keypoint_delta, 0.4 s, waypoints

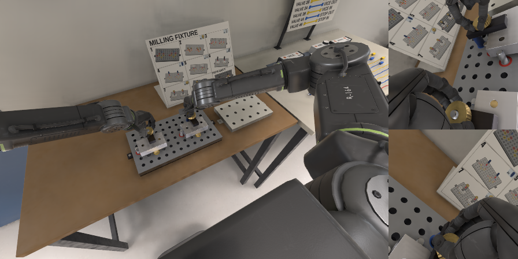R -14 493 454, -1 100 0, -40 0 92, 10, tips 29 34 99, 19 56 105, 5 59 105, -8 36 47, -18 35 43. L -170 493 372, 0 100 0, -30 0 -95, 25, tips 19 -21 104, 21 -58 105, 5 -59 105, -8 -33 50, -18 -33 45. Base. Camera 584, 0 79 61, 100 0 0

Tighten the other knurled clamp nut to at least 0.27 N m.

R503500499496499510505499491t487511496i499486495m500485494r500500500l500500500 L500500499497501520503500483t495466485i497520493m500518493r500499498l500499498 B500500500
